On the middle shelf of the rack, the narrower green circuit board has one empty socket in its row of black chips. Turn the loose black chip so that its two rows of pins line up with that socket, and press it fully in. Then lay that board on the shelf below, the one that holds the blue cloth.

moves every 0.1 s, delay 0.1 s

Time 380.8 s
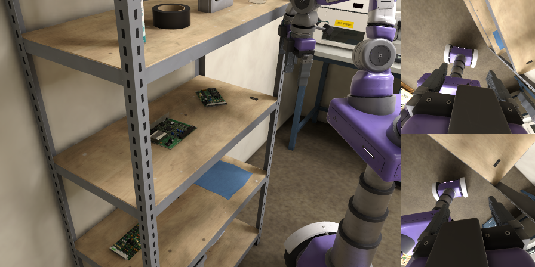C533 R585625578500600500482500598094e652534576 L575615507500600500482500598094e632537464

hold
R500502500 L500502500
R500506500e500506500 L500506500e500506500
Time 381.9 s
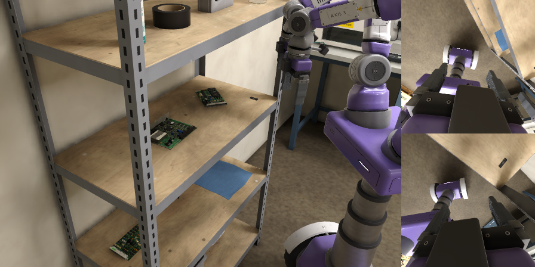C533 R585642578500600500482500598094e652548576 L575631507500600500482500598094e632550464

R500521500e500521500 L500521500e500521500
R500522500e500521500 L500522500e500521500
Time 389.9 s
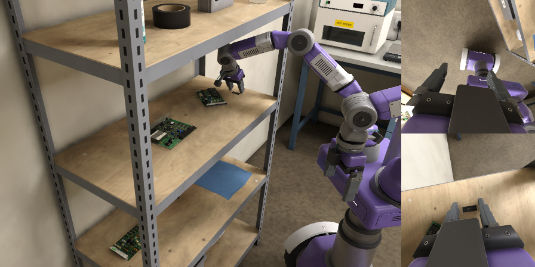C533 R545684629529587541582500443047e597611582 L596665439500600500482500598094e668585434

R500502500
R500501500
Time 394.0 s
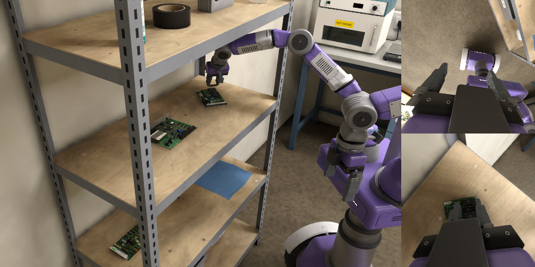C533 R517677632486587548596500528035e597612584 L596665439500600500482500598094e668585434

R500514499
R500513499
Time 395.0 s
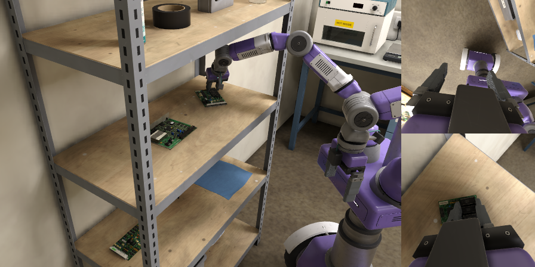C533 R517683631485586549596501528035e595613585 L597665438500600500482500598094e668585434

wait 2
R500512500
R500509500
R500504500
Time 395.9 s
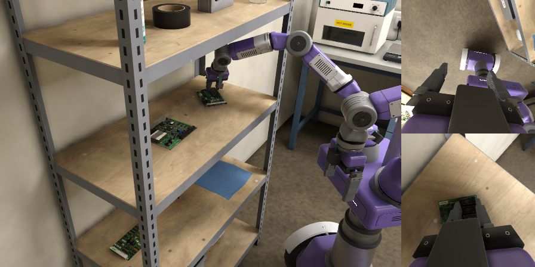C533 R517682631486587548596500528035e596613585 L596665439500600500482500598094e668585434

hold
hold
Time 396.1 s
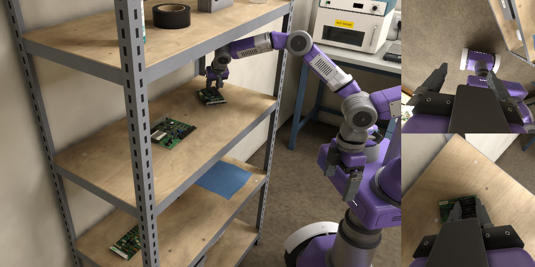C533 R517681631486586548596500528035e596613584 L596665439500600500482500598094e668585434

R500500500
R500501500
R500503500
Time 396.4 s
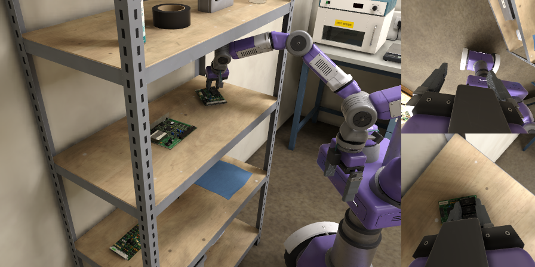C533 R517681631486586548596500528035e596613584 L596665439500600500482500598094e668585434

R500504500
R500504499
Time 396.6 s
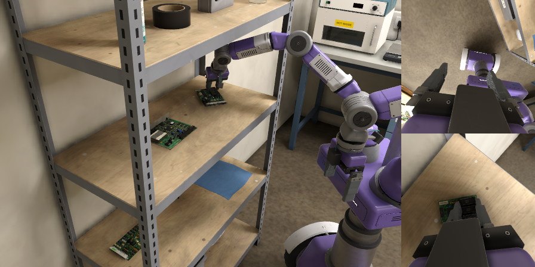C533 R517682631486586548596500528035e596613585 L596665439500600500482500598094e668585434

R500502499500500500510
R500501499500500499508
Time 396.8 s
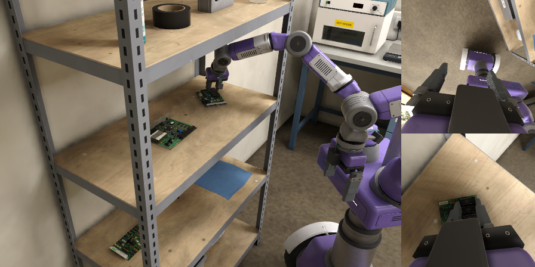C533 R517683631485586548596500528035e595613585 L596665439500600500482500598094e668585434

hold
hold
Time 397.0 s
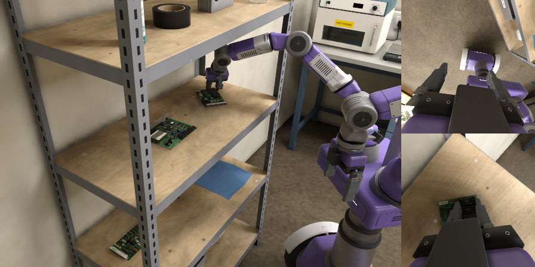C533 R517683631486586549596500528035e595613584 L596665439500600500482500598094e668585434

hold
hold
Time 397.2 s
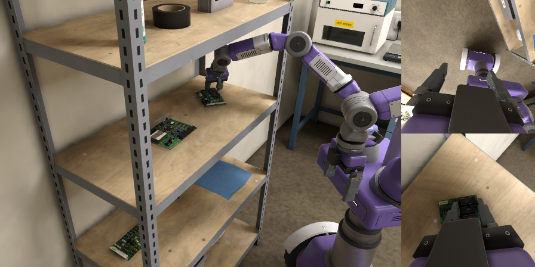C533 R517683631486586548596500528043e595613584 L596665439500600500482500598094e668585434

hold
R500500500503500501500
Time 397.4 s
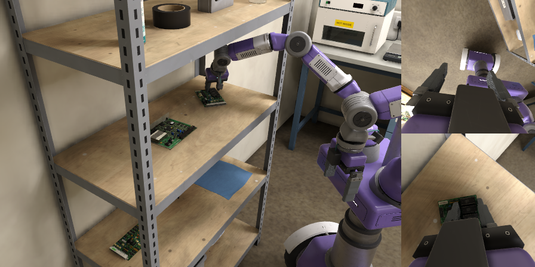C533 R517683631486586548596500528043e595614584 L596665439500600500482500598094e668585434

R500500500507500502500
R501500500512500504500
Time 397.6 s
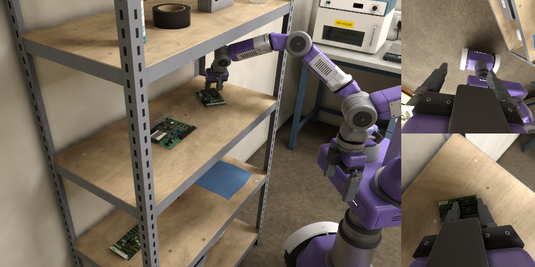C533 R517683631485585551596500528043e595613584 L596665439500600500482500598094e668585434

R501499500515500505500
R500499499513500504500
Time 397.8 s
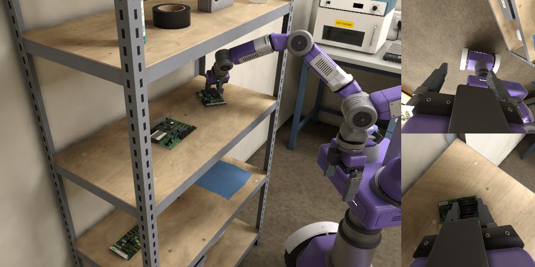C533 R517683631483579559596500528043e595611582 L596665439500600500482500598094e668585434

R500500499510500503500
R500500500
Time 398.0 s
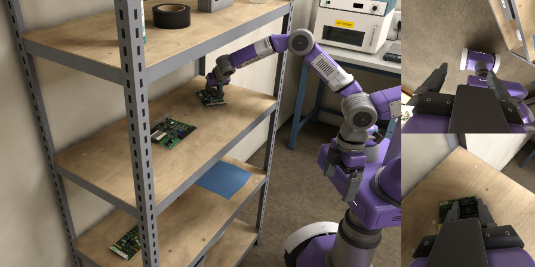C533 R517683631481573566596500528043e595610579 L596665439500600500482500598094e668585434

hold
R500500500500500500500
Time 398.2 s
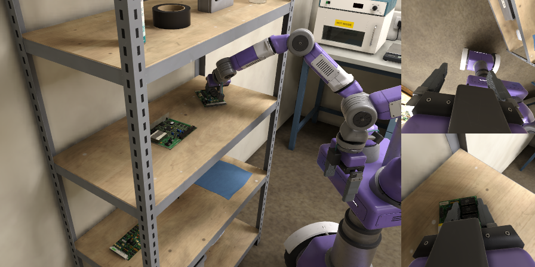C533 R517683631480571568596500528043e595609578 L596665439500600500482500598094e668585434

R500500500500500500460
R500500500500500500460
R500500500500500500460
hold
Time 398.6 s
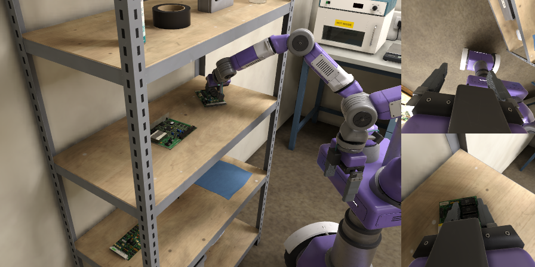C533 R517683631480571568596500528043e595609578 L596665439500600500482500598094e668585434

R500500500500500500460
hold
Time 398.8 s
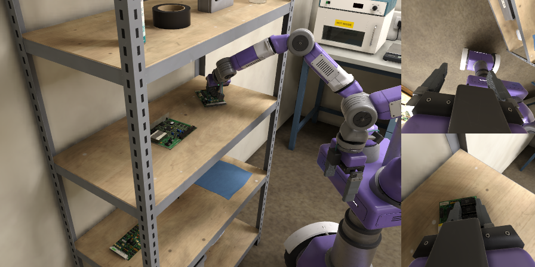C533 R517683631480571568596500528036e595609578 L596665439500600500482500598094e668585434

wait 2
R502494499
R504487496
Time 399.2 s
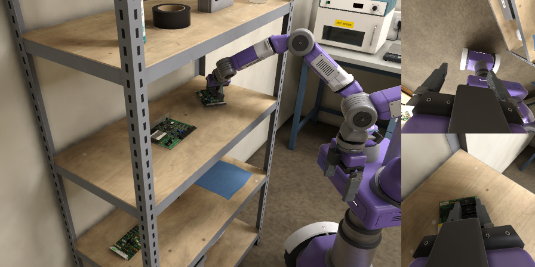C533 R517683631480571568596500528036e595609578 L596665439500600500482500598094e668585434

R507479490
R510476482e516484498
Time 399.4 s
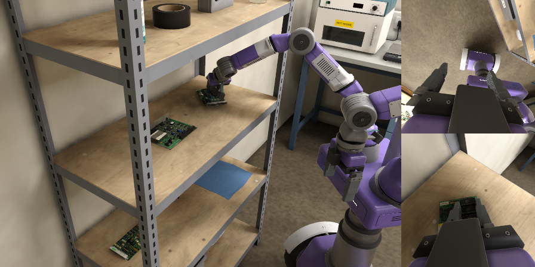C533 R518680630480571568596500528036e596608577 L596665439500600500482500598094e668585434

R514481472
R518489464
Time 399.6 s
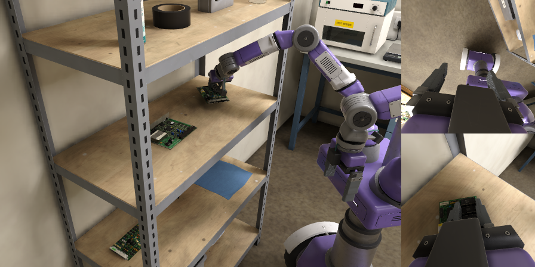C533 R520675627480571568596500529036e600604577 L596665439500600500482500598094e668585434

R520495456
R521498451
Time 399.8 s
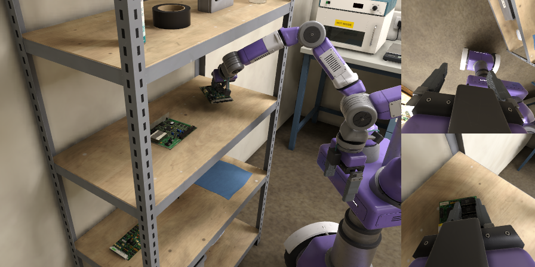C533 R523673619480570568596500529036e603600575 L596665439500600500482500598094e668585434

R522499449
R522500449
